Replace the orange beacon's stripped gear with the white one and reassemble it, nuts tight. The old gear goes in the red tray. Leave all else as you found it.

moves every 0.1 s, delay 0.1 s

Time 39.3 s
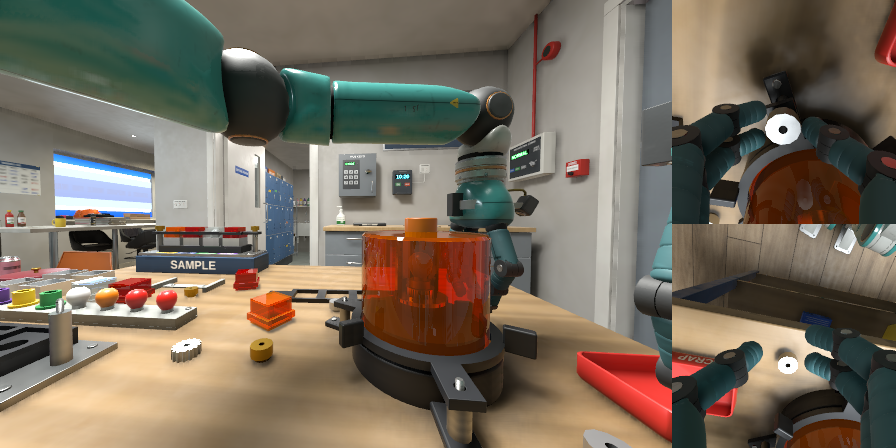C502 R547517271500600500401500484031t500475646i512523646m488523646e620460253 L549524328500600500508500400026t500522646i512479647m488479647e476466313

L513500493500495500500
L483501492500495500500
L467500494500496500500
L465501495m500507499
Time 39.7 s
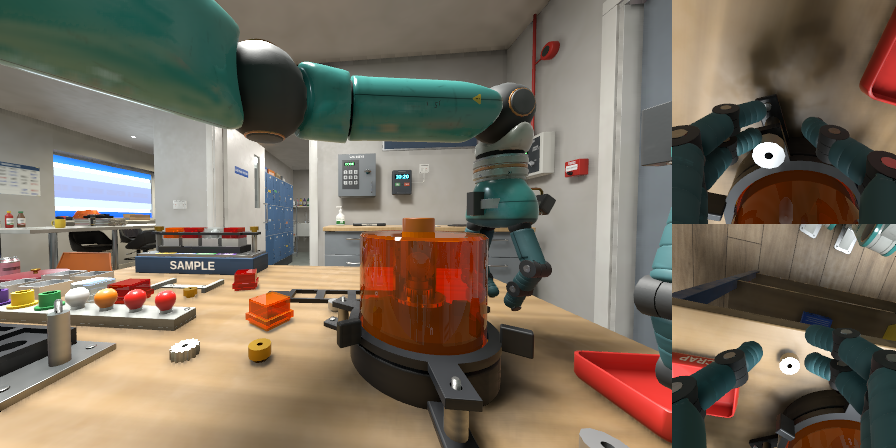C502 R547517271500600500401500484031t500475646i512523646m488523646e619460253 L553524326500600500515500401029t500522646i512479647m488473648e479466312

L478500507i500502499m500507499
L491500518i500506498m500502500
L510500519500500500500i500503499
L525501511i500501500
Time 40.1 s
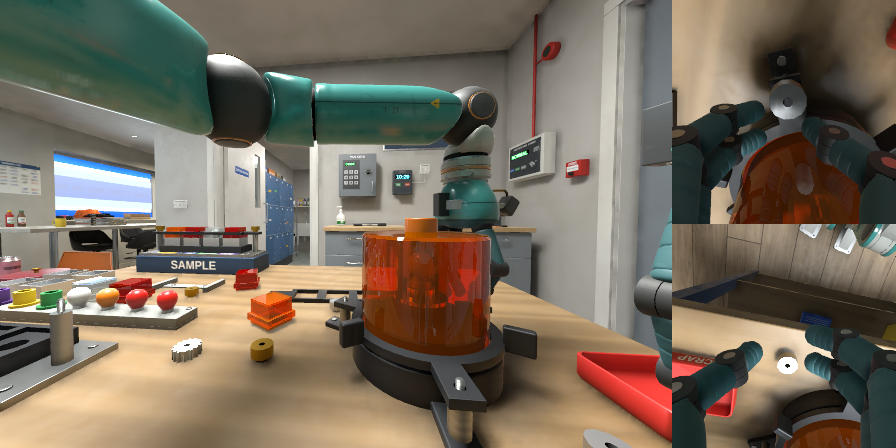C502 R547517271500600500401500484031t500475646i512523646m488523646e620460253 L544524329500600500517500401026t500522646i512478647m488480647e471466316

L533500506501502500500
L531500507501504500500
L506500497501506500500t500492498
L480500486500506499500t500498499
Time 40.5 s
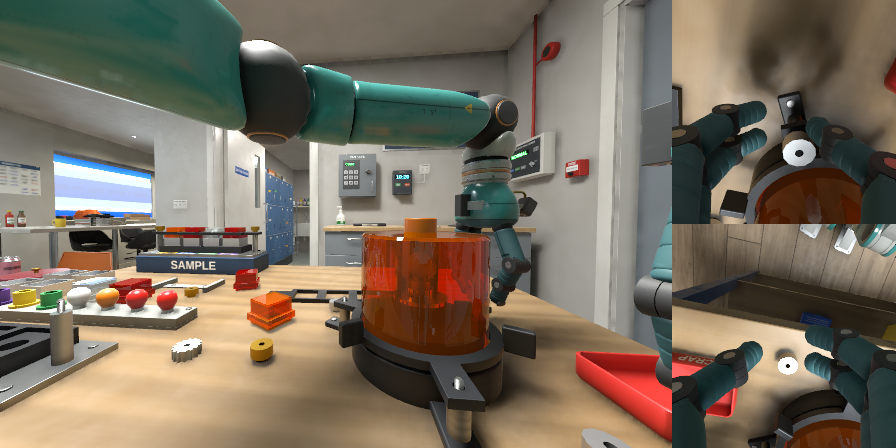C502 R547517271500600500401500484031t500475646i512523646m488523646e619460253 L555524332499600500514500401028t500524646i512479647m488480647e484467309

L477499488
hold
hold
hold
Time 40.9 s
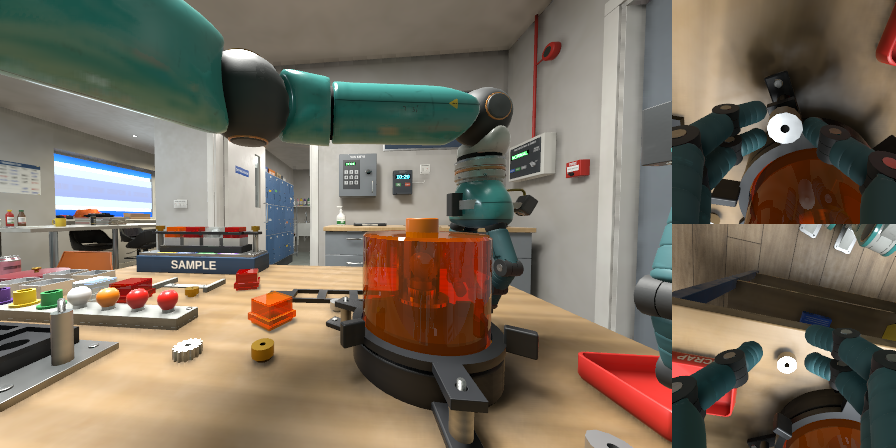C502 R547517271500600500401500484031t500475646i512523646m488523646e620460253 L550524328500600500508500400026t500522645i512479647m488480647e477467314

L499501499500521500500t500496500i500504500m500504500
L498501499501539500500i500505500m500505500
L499501500500530500500t500496500i500505500m500505500
L500500500500512500500t500495500i500505500m500505500
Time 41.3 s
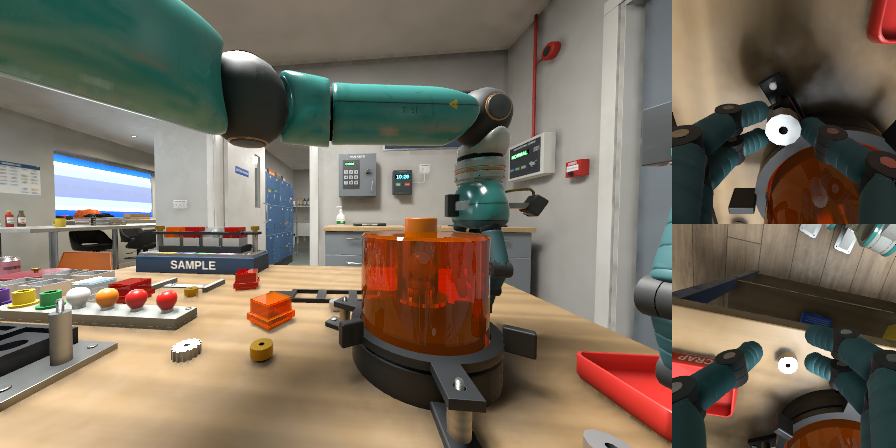C502 R547517271500600500401500484031t500475646i512523646m488523646e620460253 L549524328500600500480500402021t500520645i512482647m488482647e476467314

Lt500501500i500500499m500505500
L500500500500497500500t500499500i500501500m500501500
L501500500500484500500t500494498i500505498m500504498
L501499500500470500500t500489496i500509497m500507497e501494499
